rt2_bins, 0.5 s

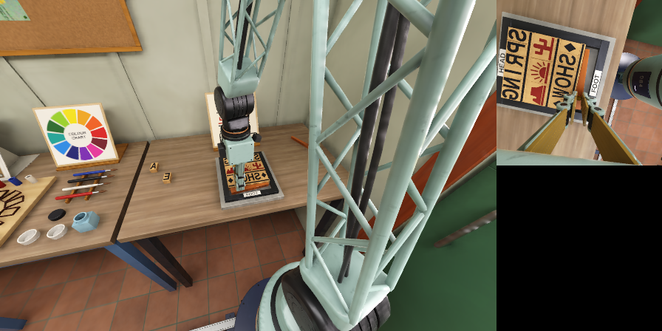R 457 -18 67, 0 -1 -100, -98 22 0, 11. Base. Head -29 43. Camera 53 169 584, 64 -36 -68, -49 -87 0

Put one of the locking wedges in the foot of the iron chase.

0 117 131 127 130 128 114 255 128 128 128 128 128
